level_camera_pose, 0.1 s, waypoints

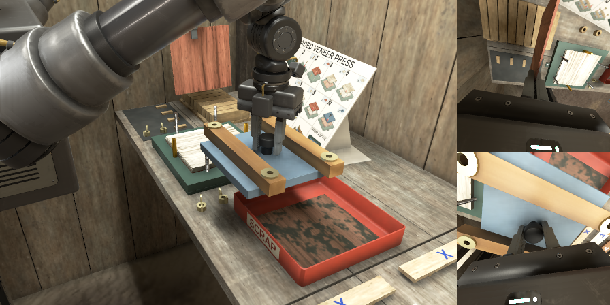R 76 338 655, 0 100 0, 88 0 -47, 33. L -109 238 1211, 5 99 -9, 41 -10 -90, 2. Base. Camera 488, 0 47 88, 100 0 0
R519584414500600500588500453033 L473560553505599491541490410002 B500500500

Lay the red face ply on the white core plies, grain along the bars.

R519583414500600500589500454000 L467555526518592465529461413000
